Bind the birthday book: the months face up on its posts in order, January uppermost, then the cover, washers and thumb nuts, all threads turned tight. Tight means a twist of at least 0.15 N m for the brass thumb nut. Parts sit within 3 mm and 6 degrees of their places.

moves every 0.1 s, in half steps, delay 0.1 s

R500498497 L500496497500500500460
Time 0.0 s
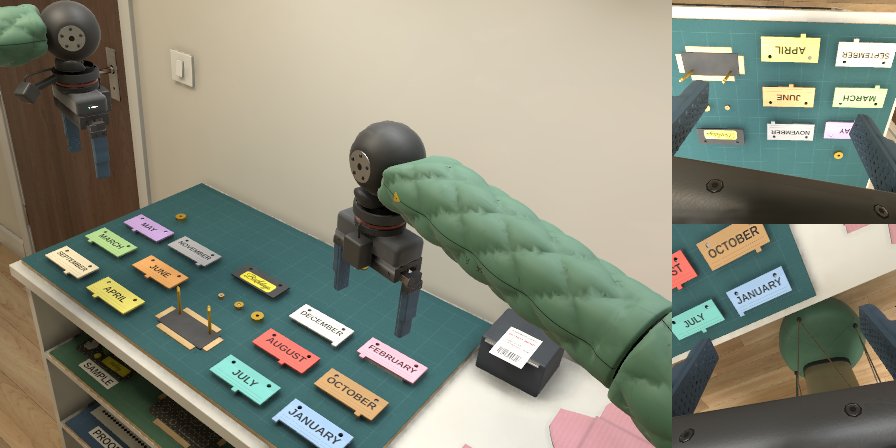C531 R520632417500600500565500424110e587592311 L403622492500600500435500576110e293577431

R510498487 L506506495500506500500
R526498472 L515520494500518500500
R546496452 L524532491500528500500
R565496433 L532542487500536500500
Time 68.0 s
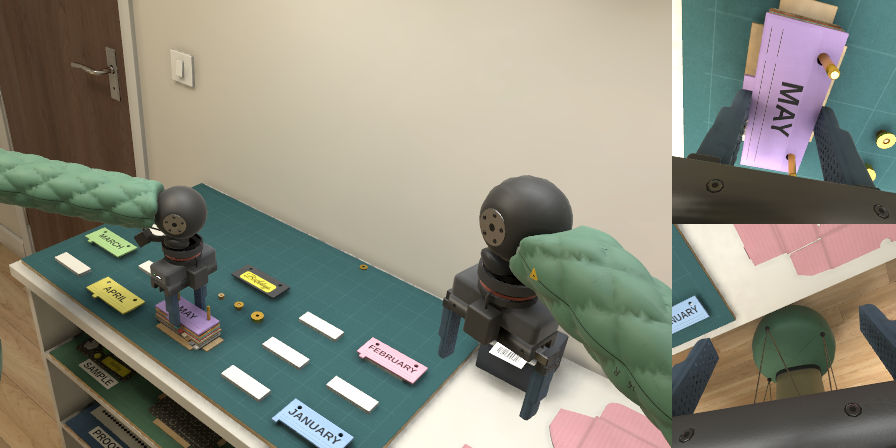C531 R553632385500600500565500424110e599599270 L444691478500600500561500579062e319615468

hold
L498490499
L498476499
L493452500
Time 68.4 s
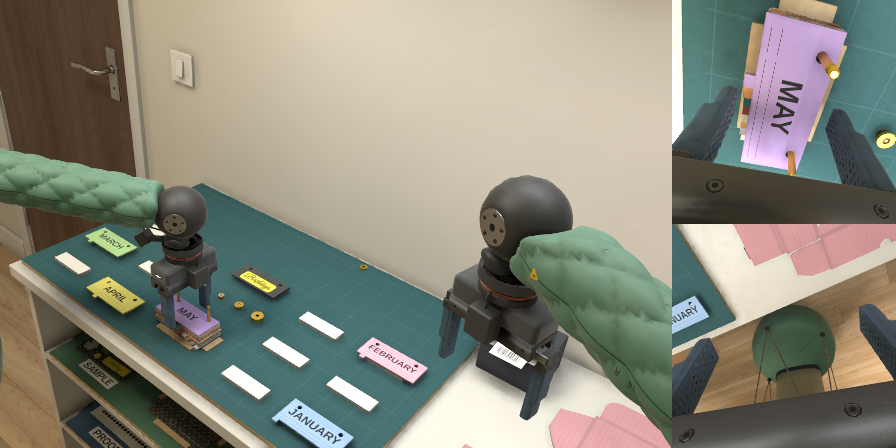C531 R553632386500600500565500424110e599599270 L444690479500600500561500579070e319614468

L484430505
L461436516
L434468528
L417502538
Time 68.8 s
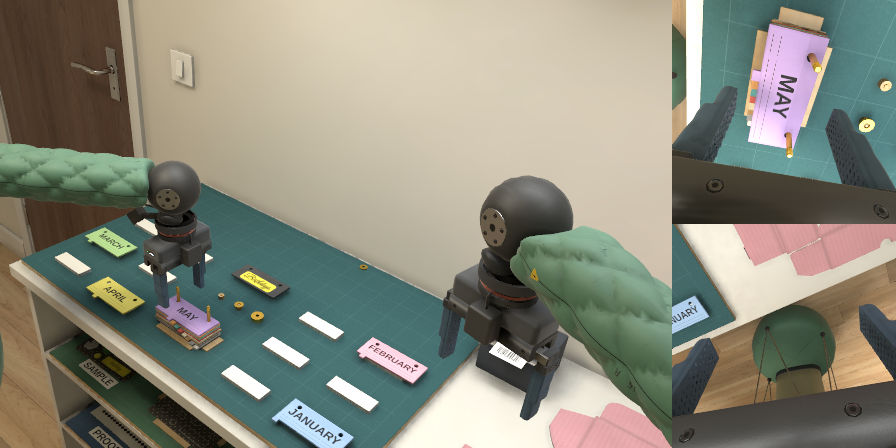C531 R553632385500600500565500424110e599599270 L438678481500600500561500579070e311626464

L410522543e450638460
L410528540e461626456
L411528539e466608452
L417528538e470590453
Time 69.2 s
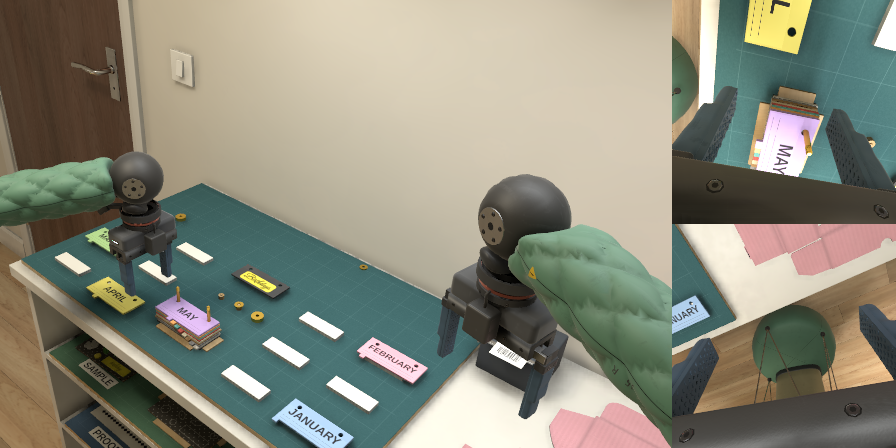C531 R553632386500600500565500424110e599600270 L420683490501600499561500579070e301657453

L421528536e468554456
L436520529e474522468
L453514520e483510480
L476504509
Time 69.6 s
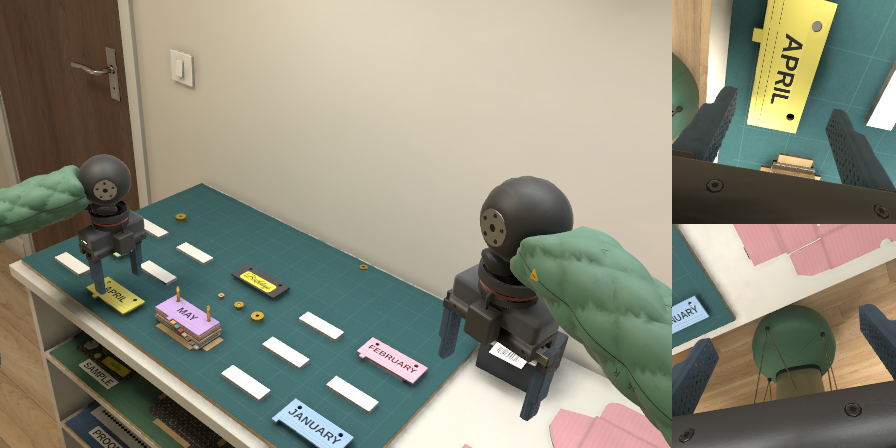C531 R553632385500600500565500424110e599600270 L405688497501600499561500579070e295667445

L492502501
hold
hold
hold
L500514497
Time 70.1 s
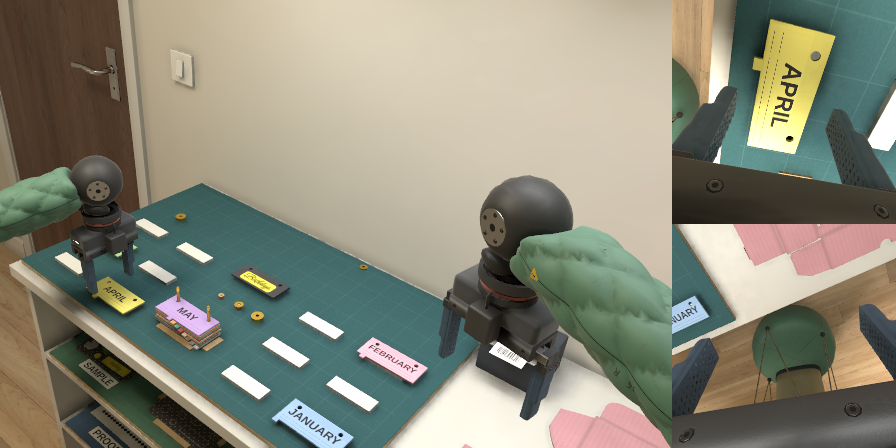C531 R553632386500600500565500424110e599600270 L403689498500600500561500579070e294668444

L501530498
L501538498
L500530500
L498518499
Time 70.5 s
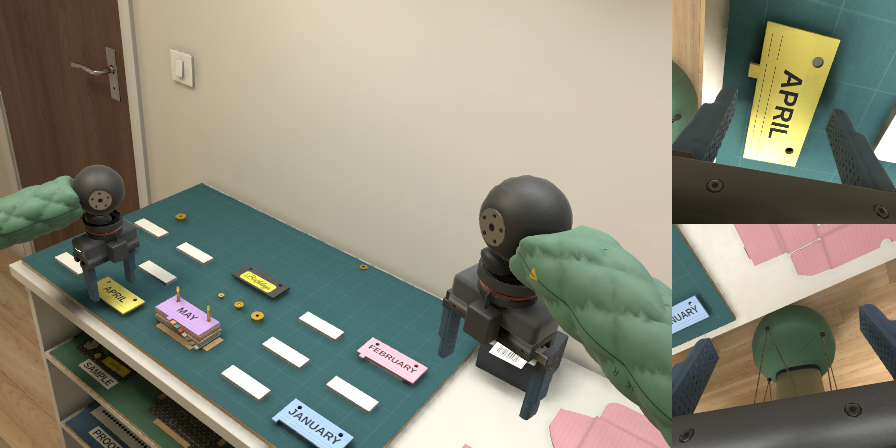C531 R553632386500600500565500424110e599600270 L403695498500600500561500579070e294669443

hold
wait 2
L500496497500500500476
hold
hold
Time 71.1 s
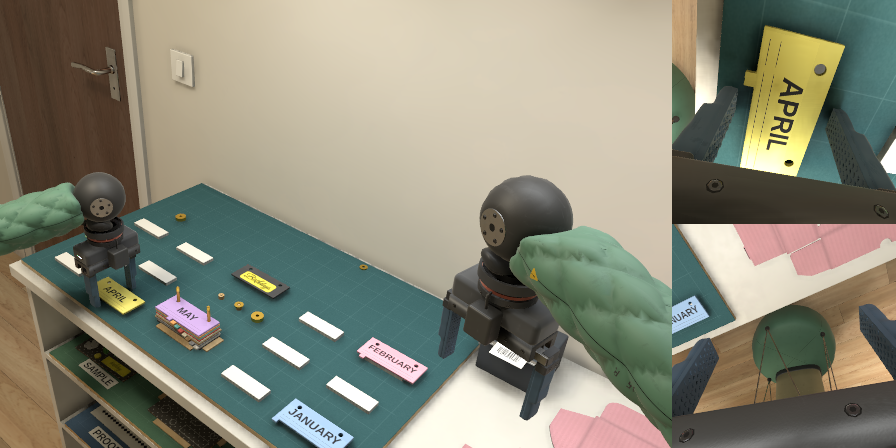C531 R553632385500600500565500424110e599600270 L403697499500600500561500579070e294670442

hold
hold
hold
L500496497502500501495
hold
